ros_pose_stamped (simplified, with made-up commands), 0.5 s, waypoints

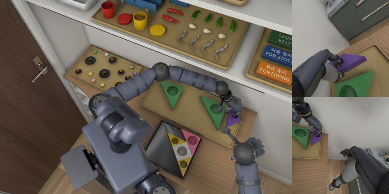R 492 -261 1077, 0 0 -100, 100 0 0, 96, tips 15 -12 123, 21 106 124, 4 106 125, -13 107 122, -28 104 102. L 667 -66 912, 0 0 -100, -61 79 0, 8, tips 15 -35 124, 23 -58 125, 7 -58 125, -10 -41 57, -22 -42 52. Base. Camera 1 -294 2043, 26 44 -86, 84 -55 -3
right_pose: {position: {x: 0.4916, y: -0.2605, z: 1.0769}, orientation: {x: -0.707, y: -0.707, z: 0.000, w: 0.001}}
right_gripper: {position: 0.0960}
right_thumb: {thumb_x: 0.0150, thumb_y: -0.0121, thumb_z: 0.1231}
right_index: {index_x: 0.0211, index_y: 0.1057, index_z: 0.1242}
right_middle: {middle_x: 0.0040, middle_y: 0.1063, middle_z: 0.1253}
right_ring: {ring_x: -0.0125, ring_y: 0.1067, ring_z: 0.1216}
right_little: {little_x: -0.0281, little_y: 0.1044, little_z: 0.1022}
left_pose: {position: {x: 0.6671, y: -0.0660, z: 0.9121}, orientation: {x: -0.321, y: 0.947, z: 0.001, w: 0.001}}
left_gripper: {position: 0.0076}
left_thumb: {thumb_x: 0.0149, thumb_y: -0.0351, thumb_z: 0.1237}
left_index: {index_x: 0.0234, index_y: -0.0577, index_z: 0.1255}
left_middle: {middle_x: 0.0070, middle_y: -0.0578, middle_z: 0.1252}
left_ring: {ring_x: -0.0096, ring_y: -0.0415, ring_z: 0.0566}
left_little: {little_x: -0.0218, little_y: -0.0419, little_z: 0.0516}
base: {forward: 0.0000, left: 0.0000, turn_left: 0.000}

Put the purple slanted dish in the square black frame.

right_pose: {position: {x: 0.4914, y: -0.2600, z: 1.0770}, orientation: {x: -0.707, y: -0.707, z: 0.000, w: 0.000}}
right_thumb: {thumb_x: 0.0149, thumb_y: -0.0120, thumb_z: 0.1231}
left_pose: {position: {x: 0.5672, y: -0.0224, z: 0.9365}, orientation: {x: -0.020, y: 1.000, z: 0.001, w: -0.001}}
left_gripper: {position: 0.0000}
left_thumb: {thumb_x: 0.0159, thumb_y: -0.0496, thumb_z: 0.1193}
left_index: {index_x: 0.0224, index_y: -0.0501, index_z: 0.1230}
left_middle: {middle_x: 0.0057, middle_y: -0.0504, middle_z: 0.1218}
left_ring: {ring_x: -0.0108, ring_y: -0.0437, ring_z: 0.0554}
left_little: {little_x: -0.0217, little_y: -0.0419, little_z: 0.0510}
base: {forward: -0.0002, left: 0.0000, turn_left: 0.000}
